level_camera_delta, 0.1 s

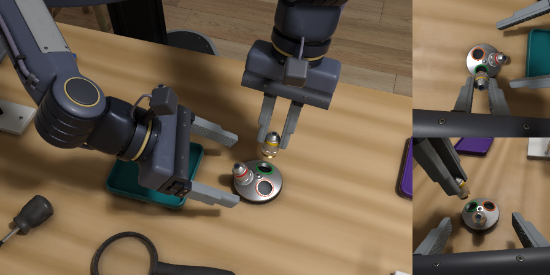R -1 571 369, 82 57 -1, -2 0 -100, 88. L 63 544 403, -19 94 -28, -94 -9 33, 20. Camera 1418, -4 80 59, 100 5 0

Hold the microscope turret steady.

R523521501499500500497 L500500500500500500489
